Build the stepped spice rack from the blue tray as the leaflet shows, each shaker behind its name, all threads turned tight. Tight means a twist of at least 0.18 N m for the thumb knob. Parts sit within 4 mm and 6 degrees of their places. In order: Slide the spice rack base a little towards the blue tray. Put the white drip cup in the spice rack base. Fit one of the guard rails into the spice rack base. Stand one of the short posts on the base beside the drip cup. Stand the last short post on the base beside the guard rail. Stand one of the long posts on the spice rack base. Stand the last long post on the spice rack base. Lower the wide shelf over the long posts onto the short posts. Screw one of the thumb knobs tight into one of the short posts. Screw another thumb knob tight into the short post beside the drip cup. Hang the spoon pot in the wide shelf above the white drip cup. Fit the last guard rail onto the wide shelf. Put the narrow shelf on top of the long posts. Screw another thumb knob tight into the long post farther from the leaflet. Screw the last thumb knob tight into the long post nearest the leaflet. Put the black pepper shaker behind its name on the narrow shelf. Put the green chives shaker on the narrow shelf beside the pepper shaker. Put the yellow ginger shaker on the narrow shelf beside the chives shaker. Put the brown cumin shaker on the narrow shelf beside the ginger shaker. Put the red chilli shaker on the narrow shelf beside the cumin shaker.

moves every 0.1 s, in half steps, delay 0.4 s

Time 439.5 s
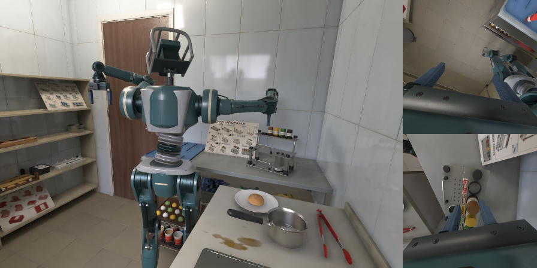C513 R615551592500600502530498595041e593515521 L346523555500600500599500488110e408489594

R404530509500470500500
R406530511500470502500
R406530509500472502500e495500522 Le500500498
R406530509500472502500e495498525
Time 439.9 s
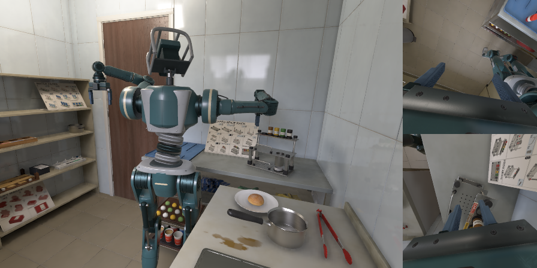C513 R595556593500600501510499599041e593517519 L346523555499600500599501488110e408489594

R406526509500472502500
R406528509500472500500
R406530511500472500500
R406530509500472502500
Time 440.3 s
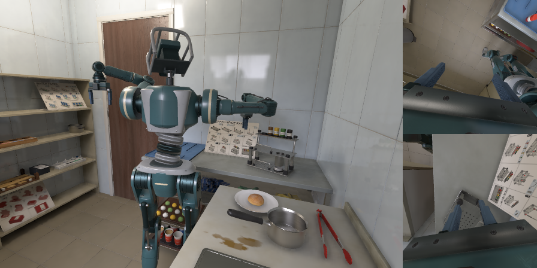C513 R574562596500600501488499599041e593517524 L346523555500600500599501488110e408489593

R406528509500472502500
R406528509500472500500e476508557
R406528509500472500500e472506561
R406528509500472502500e468512560
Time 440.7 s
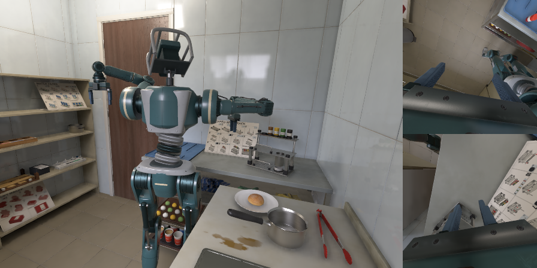C513 R554569598500600501468499595041e590520533 L346523555499600500599501488110e408489593

R406528509500470502500e461512563
R406530509502470500500
R406530509502472500500
R404530509500472500500
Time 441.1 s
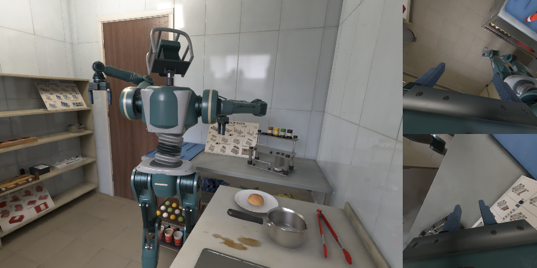C513 R533575600500600501448499586041e584522546 L346523555499600500599501488110e408489593

R406528509500472500500
R406528509500472502500
R406528509500472502500
R406528509502472500500e429512549
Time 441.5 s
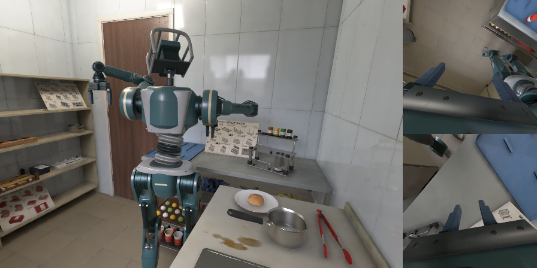C513 R513581602500600501431499572041e573525560 L346523555499600500599501488110e408489593

R406528509502472500500
R406528509500472500500
R406530509500472500500
R406528509502472502500
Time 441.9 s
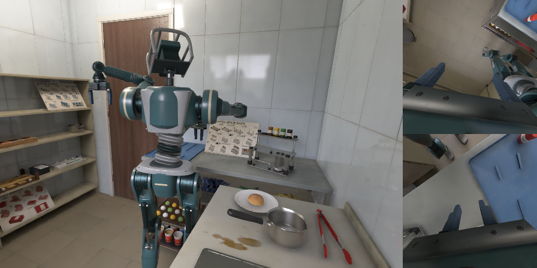C513 R492587604499600500417499556041e558529572 L346523555499600500599501488110e408489593

R406528509502472502500
R406528509500472500500
R406528509500472500500
R408528510502472500500e408508506
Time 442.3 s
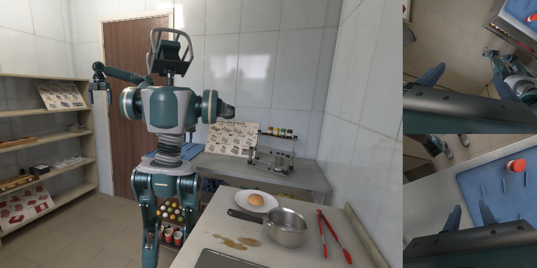C513 R472594606500600500407499538041e540533580 L346523555499600500599501488110e408489593

R412528508502474502500e409504502
R428522508502478502500e426508496
R453514506502484500500
R475506505
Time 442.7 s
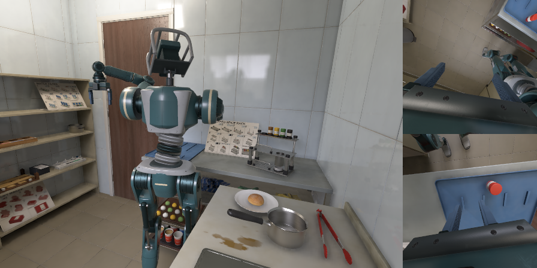C513 R451600608499600500401499517041e519536583 L346523555499600500599501488110e408489593

R490502501500498500500
hold
R500500500
hold
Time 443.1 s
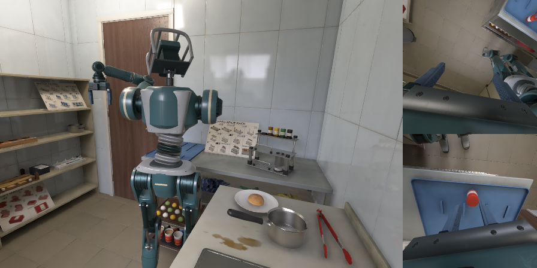C513 R437604610499600501400499503041e507538582 L346523555499600500599501488110e408489593

hold
R500506500
R500514500
R500526500
R502534500
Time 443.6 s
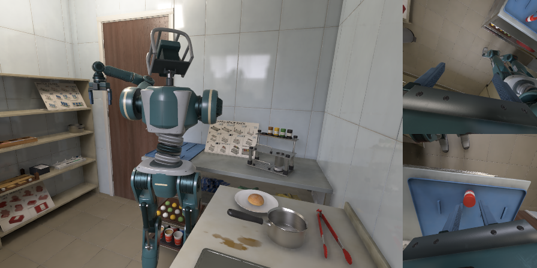C513 R437604610499600500400499502041e506538582 L346523555500600500599501488110e408489593

R502534498
R502528498
R500520500
R500512500500498502500
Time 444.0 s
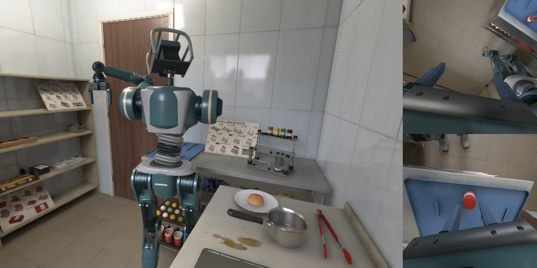C513 R437609610499600500400499503041e506540581 L346523555500600500599500488110e408489593

R500506500
hold
hold
hold
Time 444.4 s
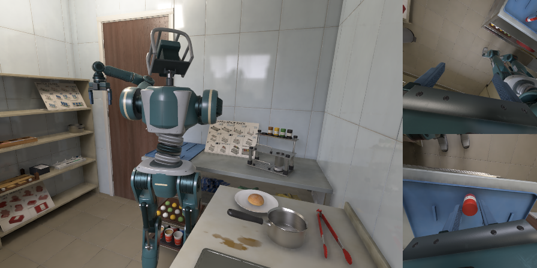C513 R437614609499600500400499502041e505543580 L346523555500600500599500488110e408489593

R500500500500502500460
hold
hold
hold
R500496500
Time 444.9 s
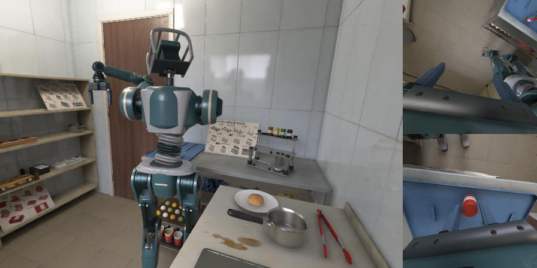C513 R438614609498600500400498502040e505543580 L346523555500600500599500488110e408489593

R500488500
R506476501
R518466498500504500500
R541462497500512500500
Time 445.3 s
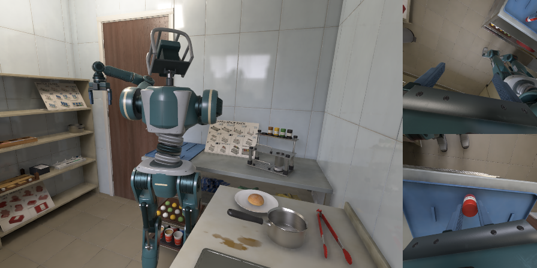C513 R438614609498600500400498503031e506543580 L346523555500600500599500488110e408489593

R567462495500522500500
R587462496500528500500e592474506
R598462493498530500500
R602462494498532498500
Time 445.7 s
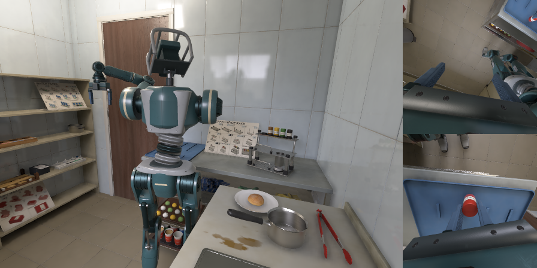C513 R442608609498600501400498507031e512540581 L346523555500600500599500488110e408489593

R602464494498532498500
R602462494500532500500
R604462494500532500500
R604462494498532500500
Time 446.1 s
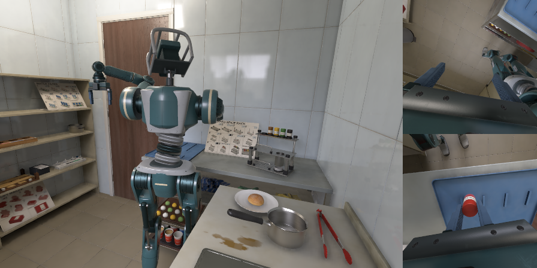C513 R462599608498600501404498528031e533535581 L346523555500600500599500488110e408489593

R602462494498532500500e584472459
R602464494498532500500
R602462494500532498500
R602462492500532498500
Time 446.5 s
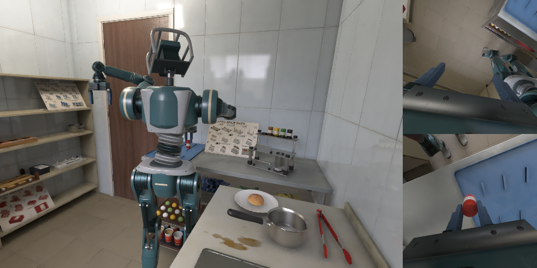C513 R484591607498600502414498550031e553531574 L346523555500600500599500488110e408489593

R600462493500532500500
R600462493498532500500
R602462494498532500500
R602462494500532500500
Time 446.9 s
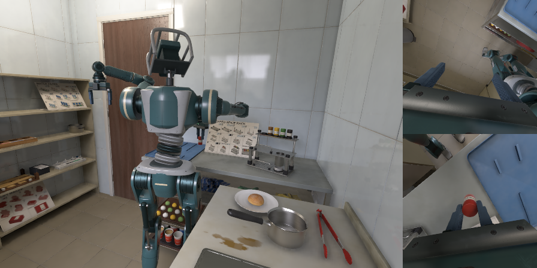C513 R506583605499600502428498569031e570526563 L346523555500600500599500488110e408489593

R602462494500532500500e541474439
R602462494500532498500
R600462493500532498500
R600462493500532500500
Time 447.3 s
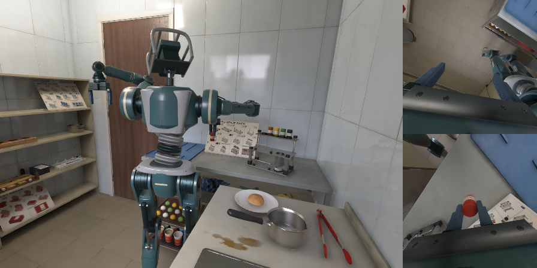C513 R528574603499600502447497585031e582522549 L346523555500600500599500488110e408489593

R602462494498532500500
R602462494498532500500
R602462496500532500500
R602462494500532500500
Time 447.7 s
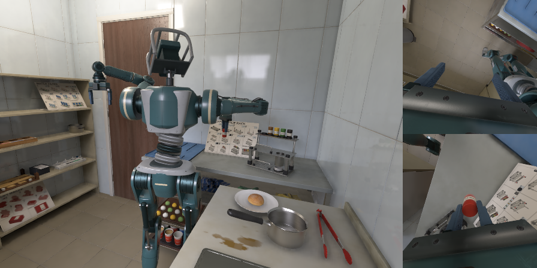C513 R550566602499600503469497595031e589518536 L346523555500600500599500488110e408489593

R602462494500532498500
R600462493500532498500
R600462493500532498500
R602468494500532500500e501488496
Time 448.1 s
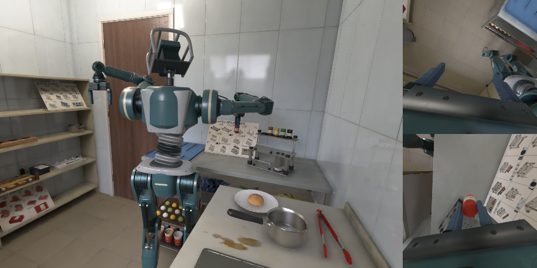C513 R572558601499600502492498600031e592517528 L346523555500600500599500488110e408489593

R602478494500532500500e500488502
R598494495500530498500e498492502
R589510496500528498500
R571518496500522498500
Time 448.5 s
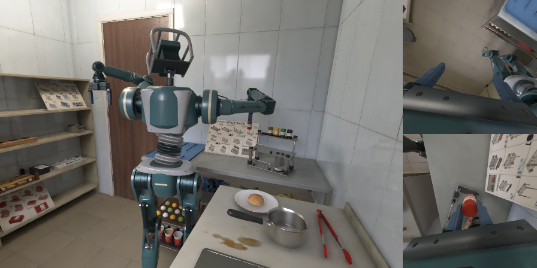C513 R594550599499600502516498599031e592515525 L346523555500600500599500488110e408488593

R547518498500514498500
R524512499500508498500
hold
R502500500
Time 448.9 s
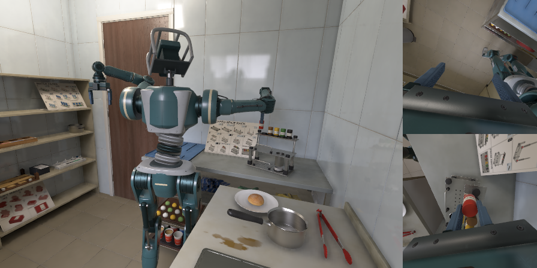C513 R613551598499600502536498593031e592514527 L347523555500600500599500488110e408489593

hold
hold
R500504500
R498510500
R498516500
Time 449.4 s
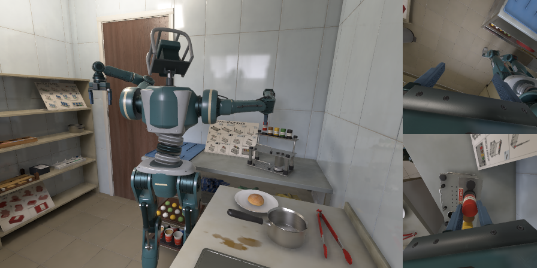C513 R616552598500600503540498592031e592514527 L346523555500600500599500488110e408489593

R500520502
R500520502500500502500
R498518500
R498516500
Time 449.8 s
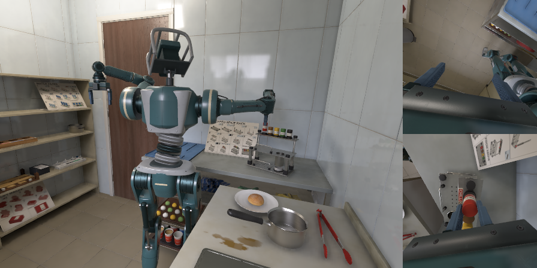C513 R616554597500600502539498592031e592515527 L346523555500600500599500488110e408489593

R500514500
R500510500
R500506500
hold
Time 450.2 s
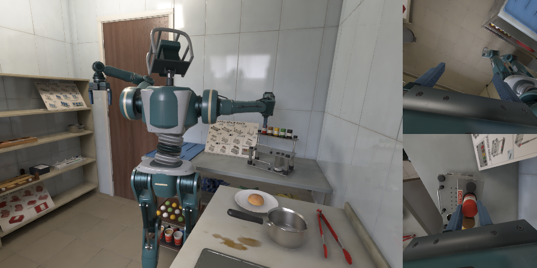C513 R616558598499600502540498592031e592516526 L346523555500600500599501488110e408489593

hold
R500502500500500500510
hold
hold
hold
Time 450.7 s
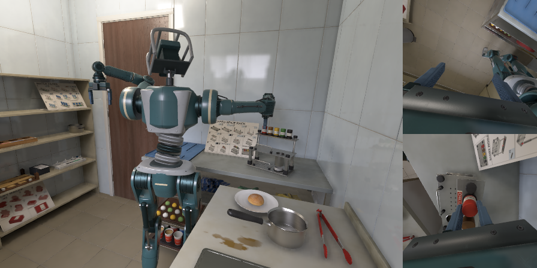C513 R616560598499600502540498592031e592517526 L346523555500600500599500488110e408489593

R500494500
R500488500
R500474500
R499460496502502500500
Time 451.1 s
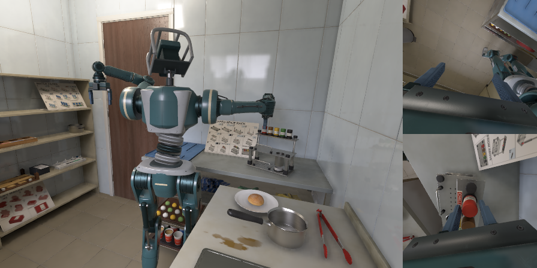C513 R616560598499600502539498592041e592517526 L346523555500600500599500488110e408489593

R494458487504510501500
R487466474508518501500
R485476464512526504500
R484484457514530504500
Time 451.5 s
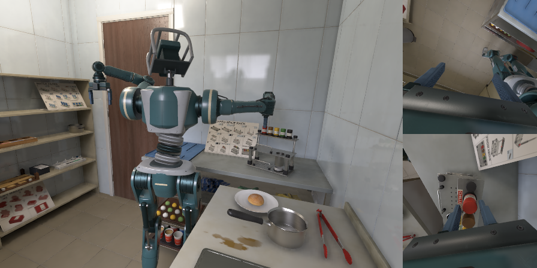C513 R616555597499600503540497592041e592515526 L346523555500600500599501488110e408489593

R483490459514532504500
R483494465513534506500
R486498470513534506500
R489498474514532504500
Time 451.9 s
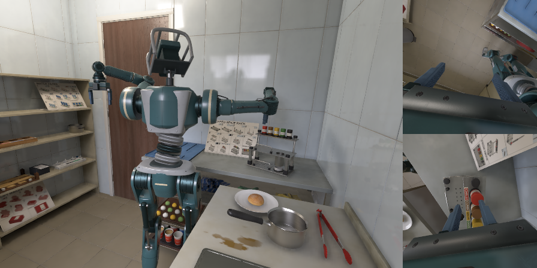C513 R613549590499599511556491583041e594516515 L346523555500600500599501488110e408489593

R491498477516532504500
R491498477516534504500
R491500477514534504500
R491500477514534504500e492508453
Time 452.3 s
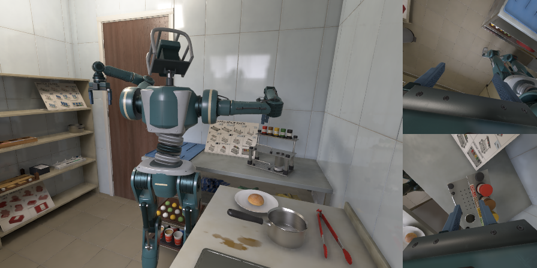C513 R610548583500597523577485563041e594517501 L346523555500600500599501488110e408489593

R491498477516532504500e490510452
R491498477516532504500e488512452 Le500502502
R491498477514534504500
R493498477514534504500
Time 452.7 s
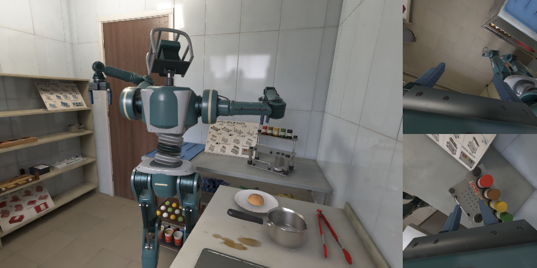C513 R608548578504595532589482542041e593517490 L346523555500600500599501488110e408489593

R493500475514532504500
R491498475516532504500
R491498475516534504500
R493498475514534504500
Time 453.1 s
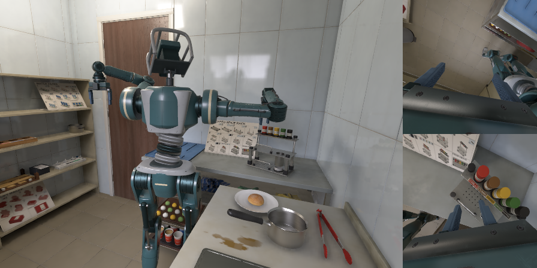C513 R606547573511591540597482516041e590519480 L346523555500600500599501488110e408489593

R493498475514534504500
R493498475516532504500
R491498475516532504500e477514463
R493498475514534504500e480516471
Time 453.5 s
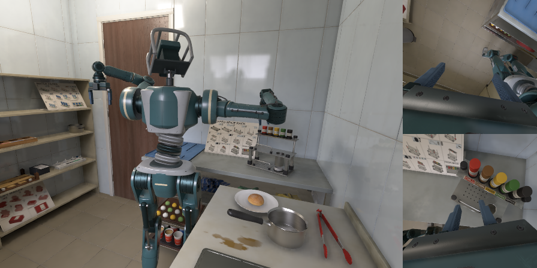C513 R605547568519586547598484490041e585521471 L346523555500600500599501488110e408489593

R493498475514534504500
R493500475514534504500
R494500473514532504500
R494498473514532504500
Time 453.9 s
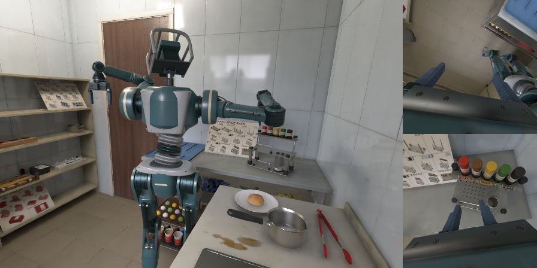C513 R603546562529582550593490464041e580523463 L346523555500600500599500488110e408489593

R495498479512526504500
R496498485508518501500
R497500492504510501500
hold
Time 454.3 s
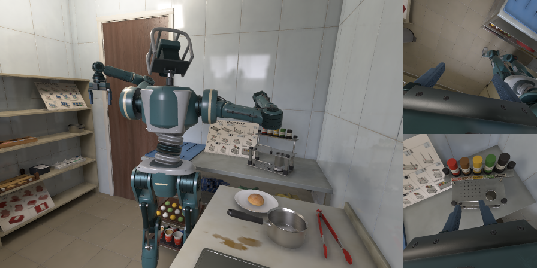C513 R602546556539577550581497442041e576525457 L346523555500600500599500488110e408489594

hold
R500500500500500500500
hold
hold
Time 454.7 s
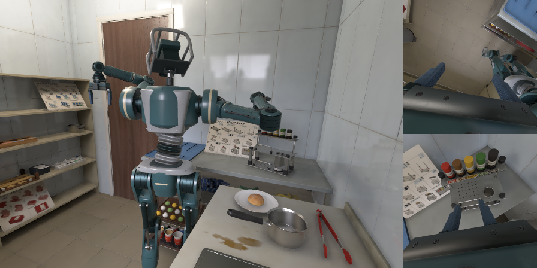C513 R601546554543576550575501434041e574525455 L346523555500600500599500488110e408489594

hold
hold
hold
hold
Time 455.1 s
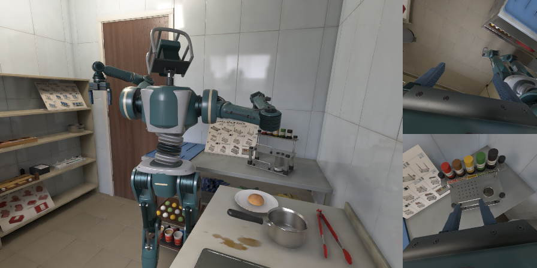C513 R601546554543576550575501434041e574525455 L346523555500600500599500488110e408489594

hold
hold
hold
hold
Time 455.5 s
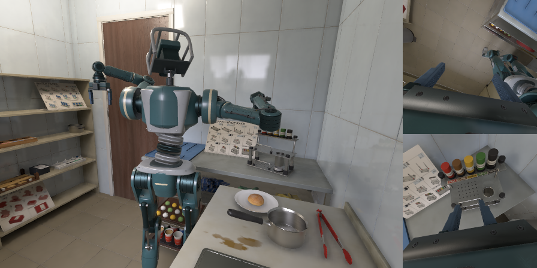C513 R601546554543576550575501434041e574525455 L346523555500600500599500488110e408489594

done
